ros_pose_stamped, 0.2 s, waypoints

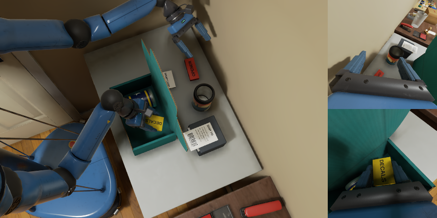R 502 -87 119, 50 -31 -81, -53 -85 0, 54. L 757 89 222, 33 -80 -50, -92 -38 0, 91. Base. Camera 400 -407 1301, 13 28 -95, 92 -40 0
right_pose: {position: {x: 0.5023, y: -0.0874, z: 0.1191}, orientation: {x: 0.913, y: -0.263, z: 0.299, w: 0.085}}
right_gripper: {position: 0.0538}
left_pose: {position: {x: 0.7574, y: 0.0890, z: 0.2224}, orientation: {x: 0.721, y: -0.481, z: 0.415, w: 0.277}}
left_gripper: {position: 0.0905}
base: {forward: 0.0000, left: 0.0000, turn_left: 0.000}

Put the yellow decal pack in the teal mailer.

right_pose: {position: {x: 0.5025, y: -0.0874, z: 0.0798}, orientation: {x: 0.913, y: -0.263, z: 0.300, w: 0.084}}
right_gripper: {position: 0.0520}
left_pose: {position: {x: 0.7574, y: 0.0889, z: 0.2224}, orientation: {x: 0.721, y: -0.481, z: 0.415, w: 0.277}}
